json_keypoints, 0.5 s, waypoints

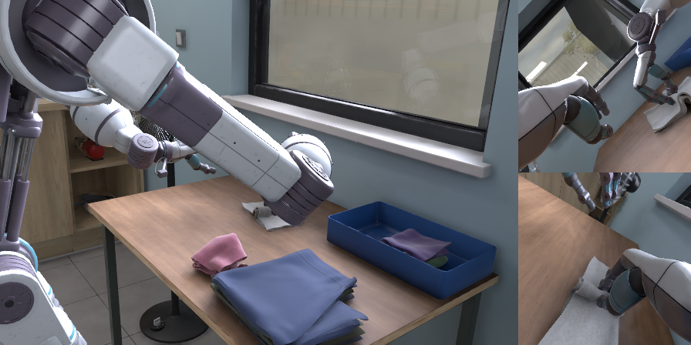R 693 156 29, 0 2 -100, 22 98 2, 4, tips 22 39 153, 32 62 155, 6 63 154. L 592 328 141, 74 9 -67, -67 24 -70, 23, tips 21 -36 153, 30 -80 155, 6 -80 154. Base. Camera -205 -988 619, 56 77 -31, 81 -59 2
{"right": {"points": [692.8, 153.8, 149.1, 690.0, 144.3, 28.9, 695.1, 167.4, 29.3], "thumb": [21.9, 38.7, 153.2], "index": [32.0, 62.3, 154.9], "middle": [6.2, 63.3, 154.1]}, "left": {"points": [503.5, 317.2, 221.6, 577.6, 333.2, 126.1, 606.4, 322.7, 156.5], "thumb": [21.5, -36.0, 153.4], "index": [30.0, -79.5, 154.7], "middle": [5.6, -79.6, 154.3]}, "base": [0.0, 0.0, 0.000]}

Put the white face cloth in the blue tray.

{"right": {"points": [695.0, 149.1, 315.4, 692.0, 141.2, 195.3, 696.3, 160.7, 195.5], "thumb": [24.4, 69.2, 142.0], "index": [28.1, 42.2, 145.7], "middle": [6.6, 54.2, 149.5]}, "left": {"points": [503.7, 317.3, 221.9, 577.9, 333.4, 126.5, 606.6, 322.8, 156.8], "thumb": [21.5, -35.9, 153.1], "index": [30.0, -80.0, 154.7], "middle": [5.6, -79.4, 154.9]}, "base": [-0.1, -0.1, 0.000]}
